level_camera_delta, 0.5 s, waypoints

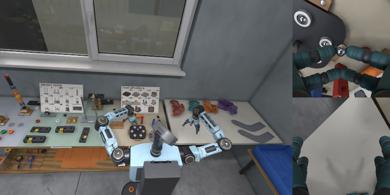R 507 1029 873, 0 100 -1, -81 1 59, 112, tips 19 -66 131, 19 66 131, -19 66 131, -19 -66 131. L -11 1178 1010, 20 97 13, -54 0 84, 11, tips 19 13 109, 19 -14 109, -19 -6 108, -19 6 108. Base. Camera 1236, 7 64 77, 99 -10 0

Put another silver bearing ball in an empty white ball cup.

R501500500t500500500i500500500m500500500r500500500 L586515500501438499489t500497498i500506496m500504497r500495497 B500500500
